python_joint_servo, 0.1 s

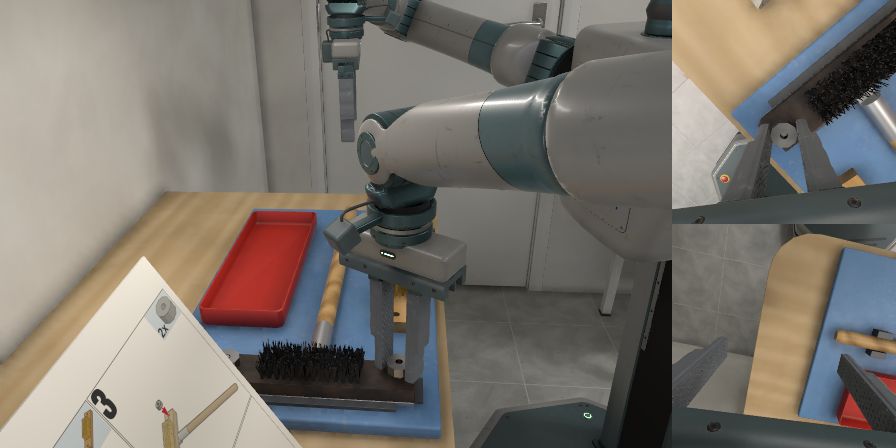R joints 106 66 -81 125 -70 105 -106, 444 -346 169, 0 0 -100, 20 98 0, 128. L joints 122 47 -122 126 -77 72 115, 483 239 62, 0 0 -100, 69 -72 0, 29. Torso joints 554. Camera 613 765 505, -11 -89 -44, -99 14 -4
right.servo_j([1.855, 1.149, -1.418, 2.189, -1.230, 1.834, -1.848])
right.gripper.move(0.128)
left.servo_j([2.122, 0.821, -2.122, 2.206, -1.350, 1.260, 2.014])
left.gripper.move(0.029)
torso.move(0.554)

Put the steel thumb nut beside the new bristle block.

left.servo_j([2.158, 0.802, -2.167, 2.201, -1.329, 1.230, 2.631])
left.gripper.move(0.017)
